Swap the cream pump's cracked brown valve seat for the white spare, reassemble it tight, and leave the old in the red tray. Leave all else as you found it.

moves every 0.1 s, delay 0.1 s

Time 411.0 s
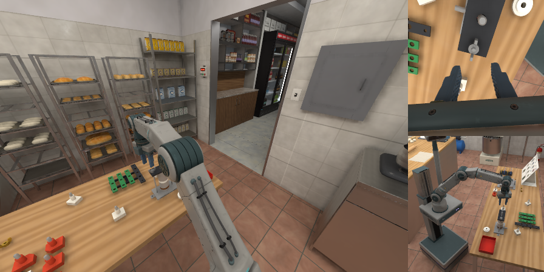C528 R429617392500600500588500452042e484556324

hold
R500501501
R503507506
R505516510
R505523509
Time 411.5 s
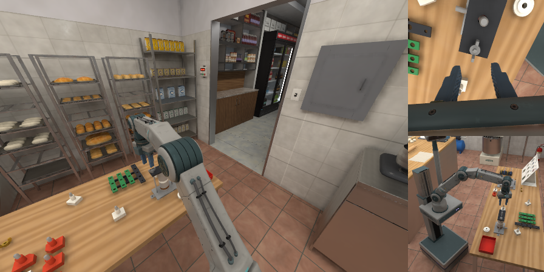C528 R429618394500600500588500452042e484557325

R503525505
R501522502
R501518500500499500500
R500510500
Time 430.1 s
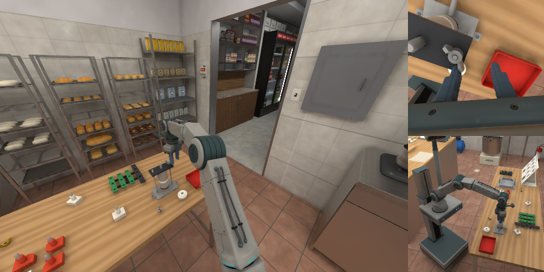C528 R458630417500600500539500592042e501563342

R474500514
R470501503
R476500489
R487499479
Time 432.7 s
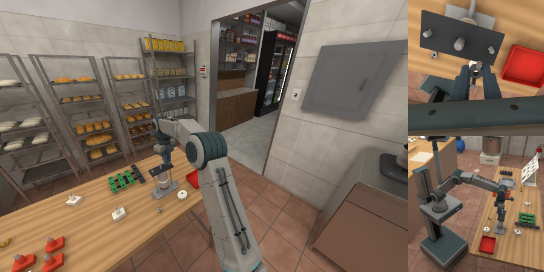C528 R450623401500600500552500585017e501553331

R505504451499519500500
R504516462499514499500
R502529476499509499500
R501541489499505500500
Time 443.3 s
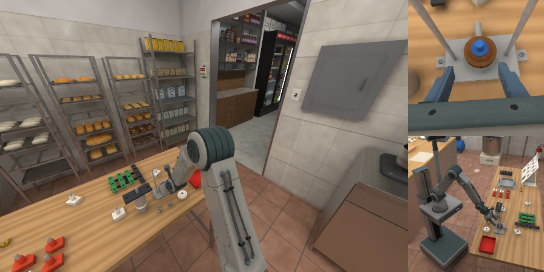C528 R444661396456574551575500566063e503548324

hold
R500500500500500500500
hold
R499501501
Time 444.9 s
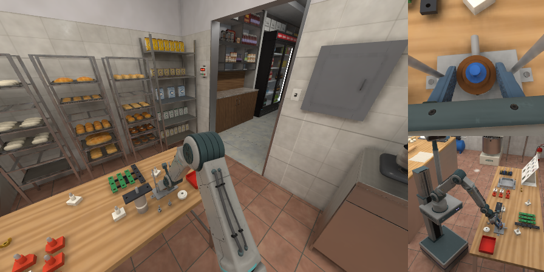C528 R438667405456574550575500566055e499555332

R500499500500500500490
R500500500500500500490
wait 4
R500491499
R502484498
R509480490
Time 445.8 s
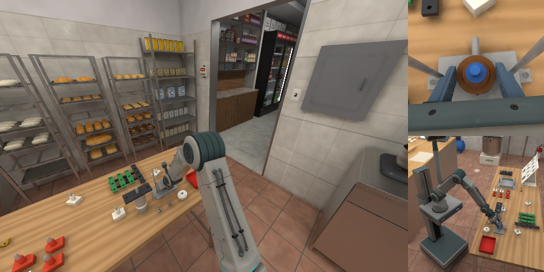C528 R438665405456574550575500566055e499554331

R516479482
R523478477
R528480476500501500500
R536484488500505500500
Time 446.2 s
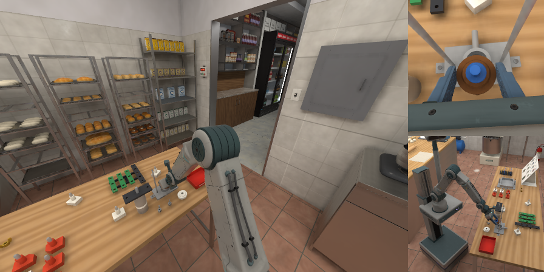C528 R446656397456574551576500565055e506547324

R543489502500508500500
R547496516500511500500
R549501525500513500500
R549503530500514500500
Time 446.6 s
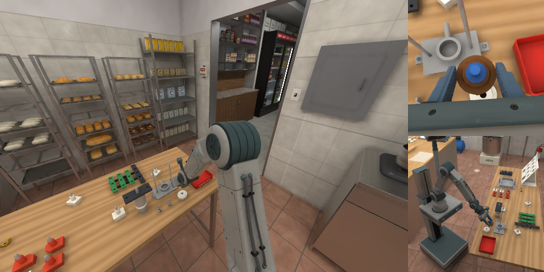C528 R464652399463574556584500555055e515541318

R550505530500514500500
R550507529500514500500
R546509527500513500500
R536507521500510500500
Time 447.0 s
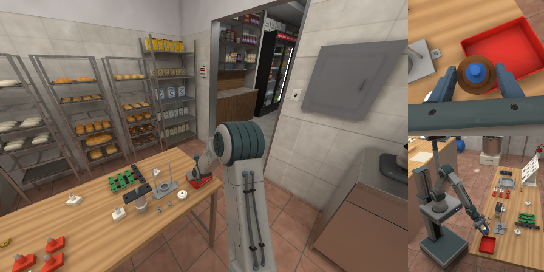C528 R484654410474574562592500539055e519543322

R526505514500507500500
R513502507501504499500
R504500502
R499500500500500500500
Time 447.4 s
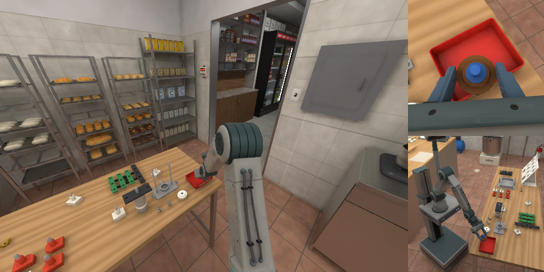C528 R495657417482574565596500528055e520545325

hold
hold
R498504506
R496510513
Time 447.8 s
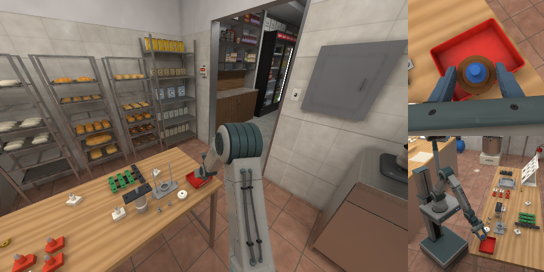C528 R495657417481574564596500528055e520545325

R493519521
R492523524
R494523518
R497520509
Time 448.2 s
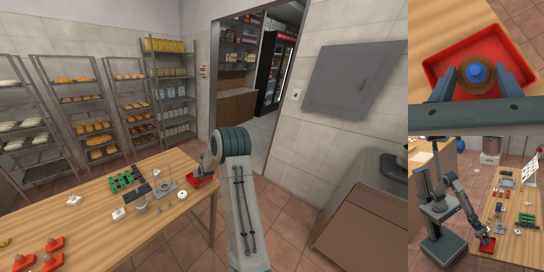C528 R493665426481574564596500528055e518552334

R499515503
R500511500
R500506499
R500502500500500500511
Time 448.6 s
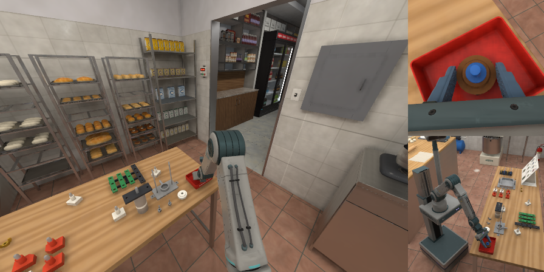C528 R492672428481574564596500528055e516557339

hold
hold
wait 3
R500494500
R500488501
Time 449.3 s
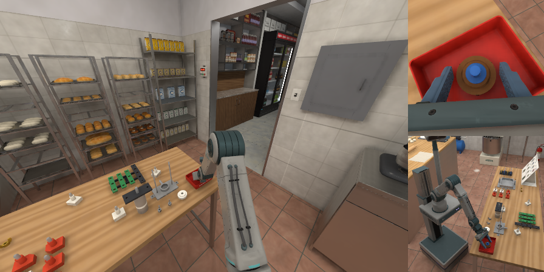C528 R492672428481574564596500528066e516557340

R500486501
R500488501
R500492501
hold
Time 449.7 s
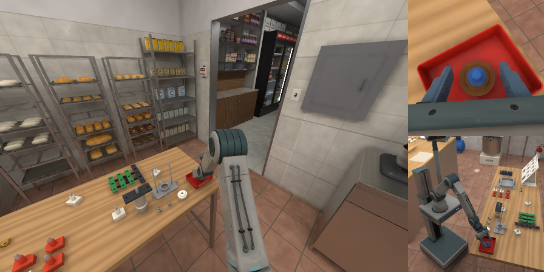C528 R492667428481574564596500528066e517555337

hold
R500500500500500500469
R500500500
hold
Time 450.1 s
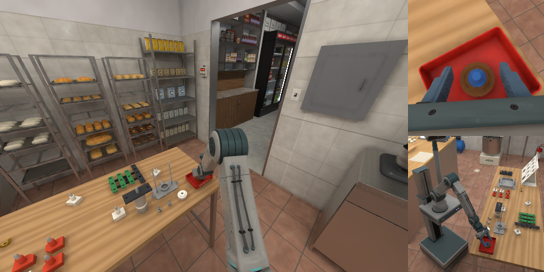C528 R492666428481574564596500528058e517554337

hold
R500501500500500500465
hold
hold
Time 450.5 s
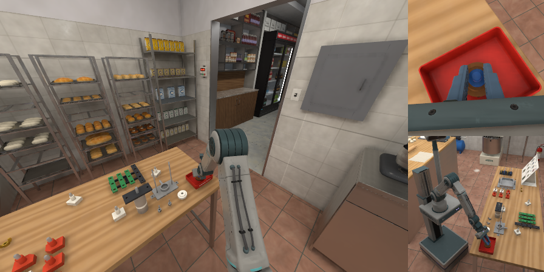C528 R492666428481574564596500528013e517554337

hold
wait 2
R500493500
R500485500
R499478498
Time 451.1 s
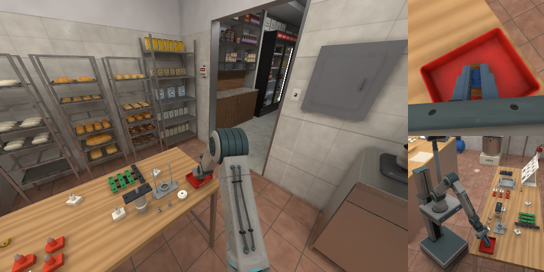C528 R492665428481574564596500528012e517554336

R497477494500499500500
R492481482500496500500
R487487469500494500500
R482493458500492500500
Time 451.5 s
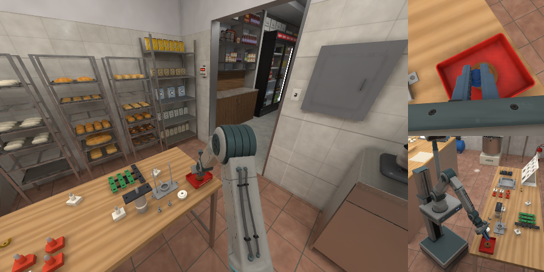C528 R490656423479574564595500531012e519548329

R479497453500491500500
R479499452500490500500
R479500452499490500500
R480501454499491500500
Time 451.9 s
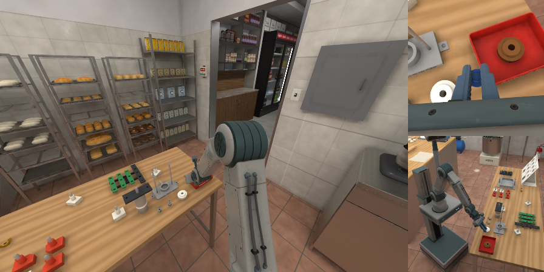C528 R481654403471574560590500544012e519542319

R481501458500492500500
R486505469500494500500
R492509482500496500500
R497508493
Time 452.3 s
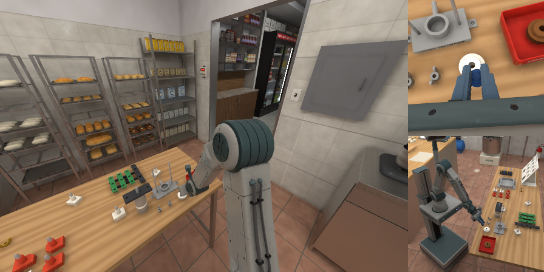C528 R474656387465574557585499553013e518538312

hold
hold
hold
R500500500
hold
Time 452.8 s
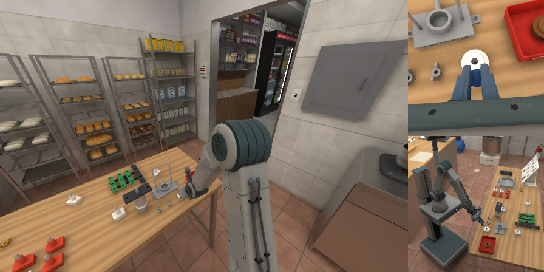C528 R473657386464574557584500554013e518539313

R497501503
R492503510
R488506516
R486510518
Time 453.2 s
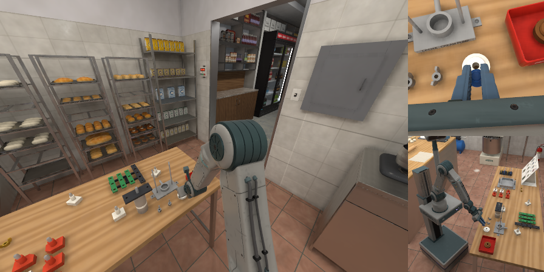C528 R471658389464574557584500554013e516539315

R489513515
R493515508
R498515503
R500512500
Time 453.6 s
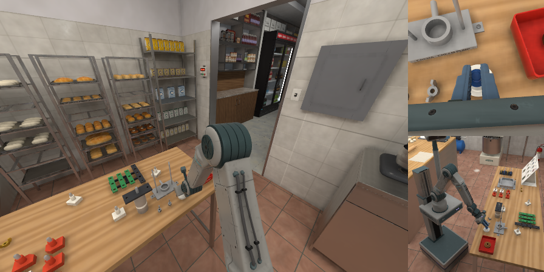C528 R467664394464574556584500554013e512544322

R500508500
hold
hold
hold
R501500500500500500540
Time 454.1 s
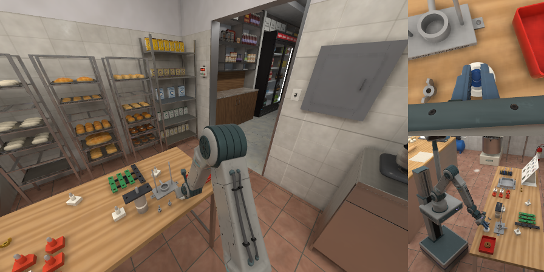C528 R467667394464574557584500554013e511546325

R501500500500500500540
R500500500500500500540
R500499500500500500521
hold
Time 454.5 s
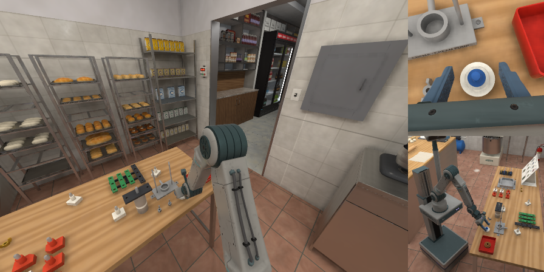C528 R467667394464574557584500554064e511546325

R500500500
R500503499
R501509499
R502513499
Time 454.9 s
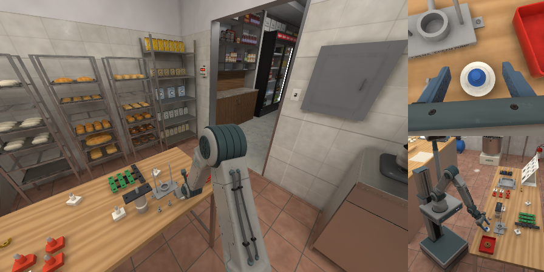C528 R467668394464574557584500554074e511546325

R502514499
R501510499
R500505499
hold
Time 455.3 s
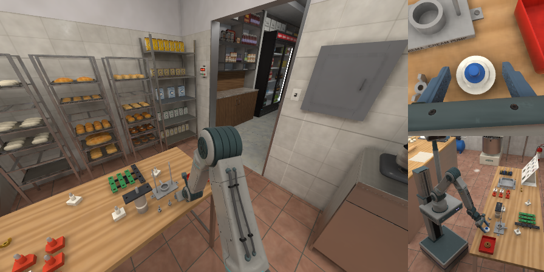C528 R467673393464574557584500554074e509549329

hold
R500500500500500500492
hold
hold
hold
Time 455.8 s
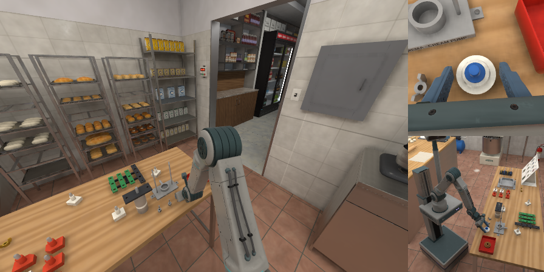C528 R467673393464574557584500554066e509550329

R500500500500500500460
R500500500500500500460
R500500500500500500490
R500500500500500500490
R500500500500500500490
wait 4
R500493500
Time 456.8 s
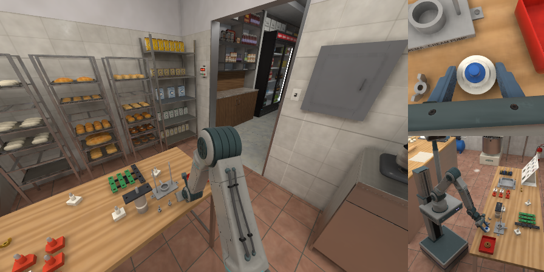C528 R467673393464574557584500554055e509550329

R499485500500499500500
R492480498500497500500
R484479496500496500500
R474479494500494500500
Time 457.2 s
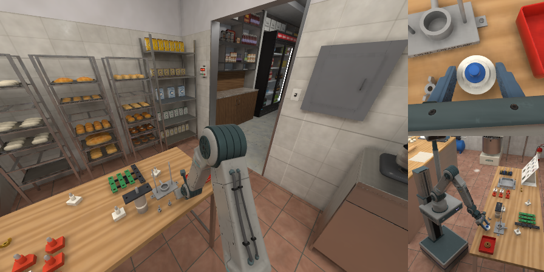C528 R465666393463574556583500556055e510547325

R468481494500492501500
R467486500500493501500
R470490508500495500500
R474495514500497500500
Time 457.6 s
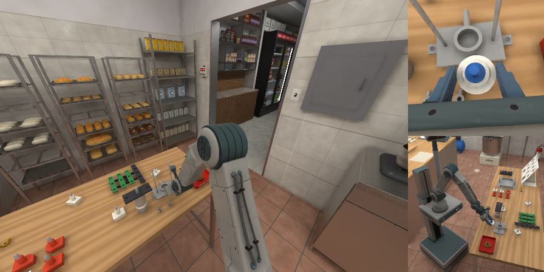C528 R452659392457574552577500564055e509544321

R479499519
R483501519
R487500515
R493499508
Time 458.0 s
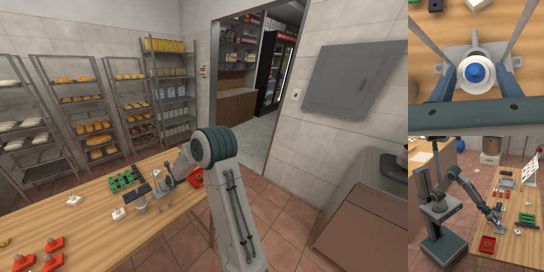C528 R443659399456574551576500565055e505548325

hold
hold
hold
R495504506
R491509511
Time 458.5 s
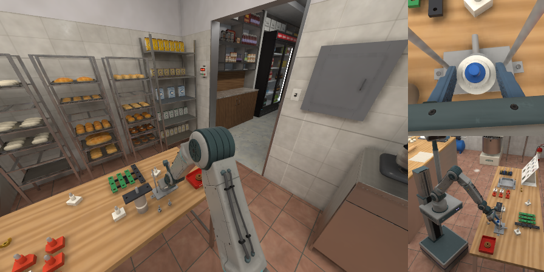C528 R442659401456574551576500565055e504549326

R491514510
R495515506
R498513503500500500500
R500510501
